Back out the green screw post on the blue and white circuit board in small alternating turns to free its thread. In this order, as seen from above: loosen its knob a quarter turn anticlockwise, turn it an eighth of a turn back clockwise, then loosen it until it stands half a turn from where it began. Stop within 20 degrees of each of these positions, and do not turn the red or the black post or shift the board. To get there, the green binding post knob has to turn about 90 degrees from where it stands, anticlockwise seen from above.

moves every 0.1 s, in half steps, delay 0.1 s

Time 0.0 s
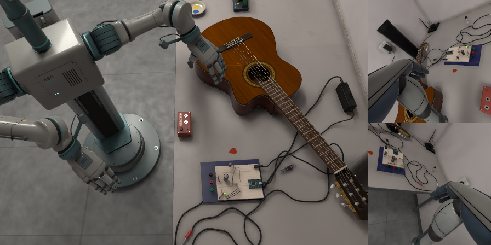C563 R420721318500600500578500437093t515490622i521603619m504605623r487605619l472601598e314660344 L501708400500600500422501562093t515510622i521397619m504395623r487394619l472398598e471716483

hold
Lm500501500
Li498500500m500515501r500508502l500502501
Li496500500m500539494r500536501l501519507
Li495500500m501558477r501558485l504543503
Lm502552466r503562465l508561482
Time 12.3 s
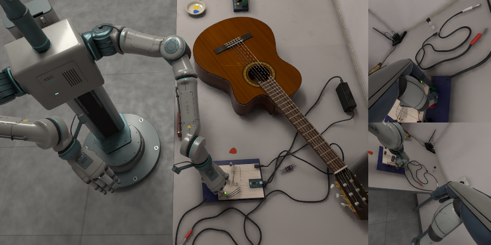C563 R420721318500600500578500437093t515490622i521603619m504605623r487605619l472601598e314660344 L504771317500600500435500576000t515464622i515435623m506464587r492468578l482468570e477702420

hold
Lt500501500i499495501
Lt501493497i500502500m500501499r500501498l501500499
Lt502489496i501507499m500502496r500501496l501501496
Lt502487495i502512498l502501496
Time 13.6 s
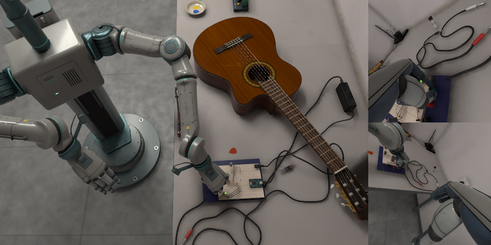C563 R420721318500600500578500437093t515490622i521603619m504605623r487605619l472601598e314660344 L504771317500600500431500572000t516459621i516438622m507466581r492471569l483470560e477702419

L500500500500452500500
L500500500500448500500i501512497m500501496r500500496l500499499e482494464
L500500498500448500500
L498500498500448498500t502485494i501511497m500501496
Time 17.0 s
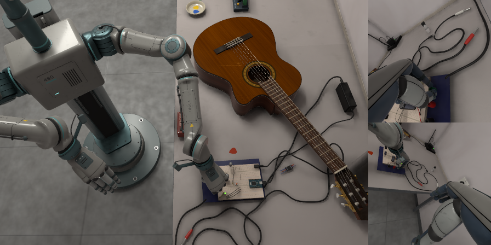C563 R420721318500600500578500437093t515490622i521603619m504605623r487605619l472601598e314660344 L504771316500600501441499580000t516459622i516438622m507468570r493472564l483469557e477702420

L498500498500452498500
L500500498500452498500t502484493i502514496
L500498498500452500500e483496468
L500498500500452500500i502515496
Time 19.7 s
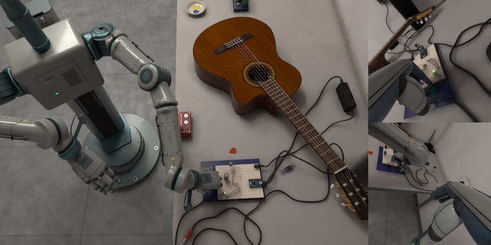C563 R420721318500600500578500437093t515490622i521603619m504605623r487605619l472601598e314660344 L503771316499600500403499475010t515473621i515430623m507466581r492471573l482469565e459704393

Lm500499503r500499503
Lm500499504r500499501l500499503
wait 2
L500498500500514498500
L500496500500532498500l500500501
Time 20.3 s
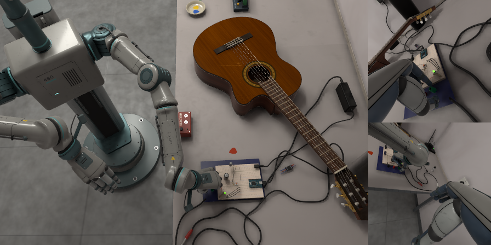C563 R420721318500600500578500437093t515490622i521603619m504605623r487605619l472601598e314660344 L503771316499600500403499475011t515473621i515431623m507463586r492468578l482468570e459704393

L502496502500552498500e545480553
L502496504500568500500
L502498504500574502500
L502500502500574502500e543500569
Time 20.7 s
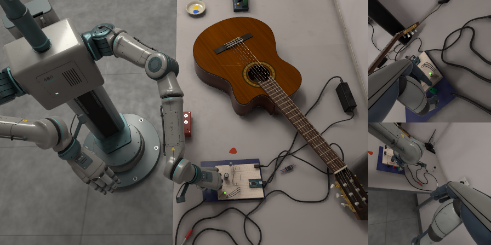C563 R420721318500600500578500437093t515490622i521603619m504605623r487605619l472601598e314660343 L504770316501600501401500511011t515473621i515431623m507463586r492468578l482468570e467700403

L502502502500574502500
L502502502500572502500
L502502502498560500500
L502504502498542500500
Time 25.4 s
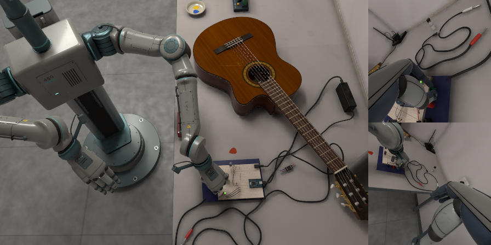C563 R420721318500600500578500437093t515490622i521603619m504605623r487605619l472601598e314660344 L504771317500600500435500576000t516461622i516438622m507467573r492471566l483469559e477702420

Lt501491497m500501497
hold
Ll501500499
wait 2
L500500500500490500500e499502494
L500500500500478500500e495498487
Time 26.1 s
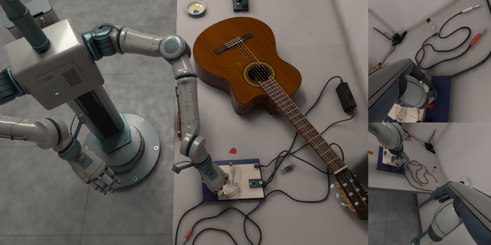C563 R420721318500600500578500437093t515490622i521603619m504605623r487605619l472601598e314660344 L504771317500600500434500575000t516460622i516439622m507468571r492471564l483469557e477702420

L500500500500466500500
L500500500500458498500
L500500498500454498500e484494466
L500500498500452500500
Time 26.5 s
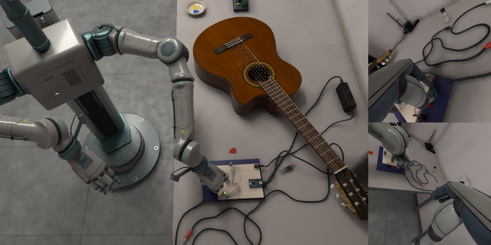C563 R420721318500600500578500437093t515490622i521603619m504605623r487605619l472601598e314660344 L504771317500600500417500555000t516460622i516439622m507468571r492471564l483469557e475700416

L500500498500450500500
L500500498502452498500
L500500498502452498500e473508455
L500500498500452500500
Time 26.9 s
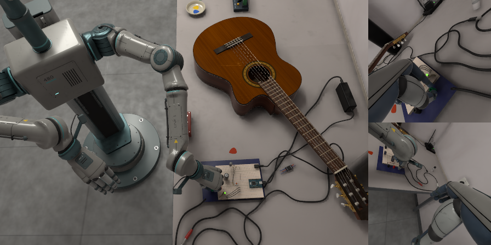C563 R420721318500600500578500437093t515490622i521603619m504605623r487605619l472601598e314660344 L504771316500600500402500522000t516460622i516439622m507468571r492471564l483469557e470699407

L500502498500450500500
L500500498500450498500
L498500498500454498500t502488495i502511497
L500500498500456500500t502486494i502513496
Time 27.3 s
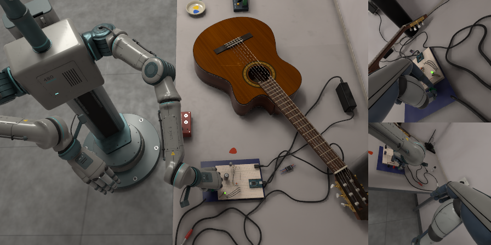C563 R420721318500600500578500437093t515490622i521603619m504605623r487605619l472601598e314660344 L504771316500600500401500484000t515460622i516439622m507468571r492471564l483469557e463702397

L500500498502462500500t502485494i502516496
L498500498502472498500t502487495i502513497m500500499
L498500500500486498500t502491497i502509498
Lt502492497i501508498
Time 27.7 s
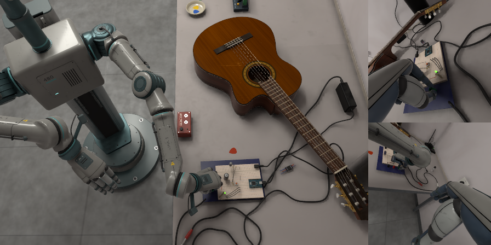C563 R420721318500600500578500437093t515490622i521603619m504605623r487605619l472601598e314660344 L504771316501600500408501460000t515460622i516439622m507468570r492471564l483469557e454707388

L500500500t502492497
Lt501493497i500507498m500500501l501500501
Ll501500502
Lt501495498i500505499l500500501
Lt500498500i500502500r500500499
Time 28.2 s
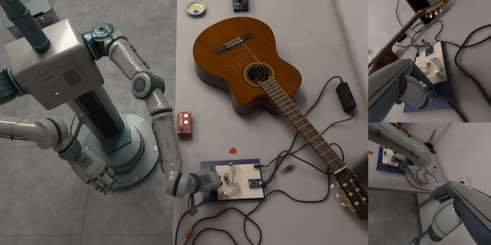C563 R420721318500600500578500437093t515490622i521603619m504605623r487605619l472601598e314660344 L504771316501600500408501460000t515461622i516438622m507468571r492471564l482470557e453708388

Lt500501500i500499500m500500499r500500499l500500499
Lt500503500i499497500r500500499
Lt500505500i499495501r499500500
Lt500515500i499488501m500500503r500501505l501500506
Lt500513500i499490500m500498511r500499510l501501507
L500500500i500496500m500499508l500499507
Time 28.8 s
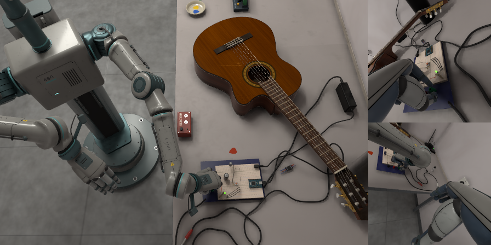C563 R420721318500600500578500437093t515490622i521603619m504605623r487605619l472601598e314660344 L504771315501600500408501460001t515467622i515433623m507468571r492471565l482470557e453708388

Lm500500508l500499505
Lm500499506r499498505l500498507
Ll500498507
L500494500
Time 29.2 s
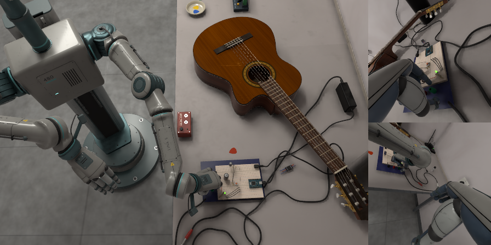C563 R420721318500600500578500437093t515490622i521603619m504605623r487605619l472601598e314660344 L504771315501600500408501460013t515476622i515428623m507467581r492470574l482469566e453708388

L500486500m500499502r500500501
L500476500m499499502
L500466500
L500450502m500499502e509478509
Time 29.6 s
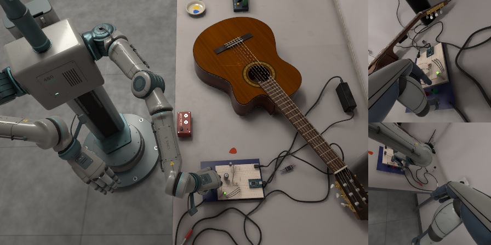C563 R420721318500600500578500437093t515490622i521603619m504605623r487605619l472601598e314660344 L503769315501600500408501460014t515476622i515429623m507465585r491469578l482468570e454706388

L497438508m500499501e516470516
L493426513m500499501
L486424521
L481434526
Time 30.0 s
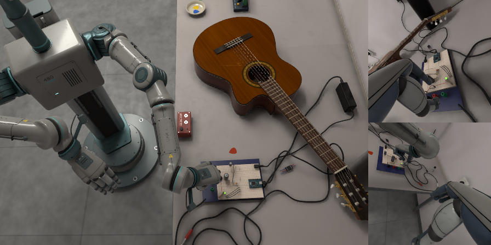C563 R420721318500600500578500437093t515490622i521603619m504605623r487605619l472601598e314660343 L503756317501600500408501460015t515476622i515429623m506464587r491469578l482468570e457699392

L479444530
L481460526
L486472521
L493488511
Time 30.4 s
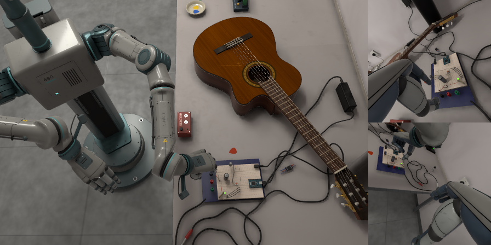C563 R420721318500600500578500437093t515490622i521603619m504605623r487605619l472601598e314660343 L498743323501600499408501460015t515476622i515429623m506464587r491469578l482468570e461688399

hold
hold
hold
hold
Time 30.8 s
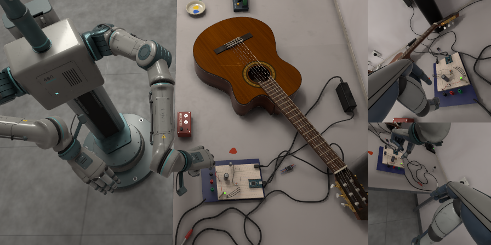C563 R420721318500600500578500437093t515490622i521603619m504605623r487605619l472601598e314660343 L497741324501600500408501460015t515476622i515429623m506464587r491469578l482468570e461687401

hold
hold
hold
hold
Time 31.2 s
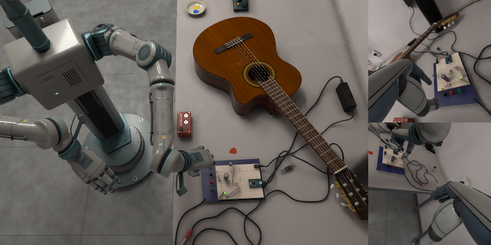C563 R420721318500600500578500437093t515490622i521603619m504605623r487605619l472601598e314660344 L497741324501600500408501460015t515476622i515429623m506464587r491469578l482468570e461687401

hold
hold
hold
hold
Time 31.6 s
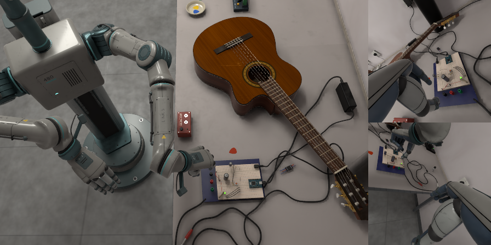C563 R420721318500600500578500437093t515490622i521603619m504605623r487605619l472601598e314660344 L497741324501600500408501460015t515476622i515429623m506464587r491469578l482468570e461687401

done
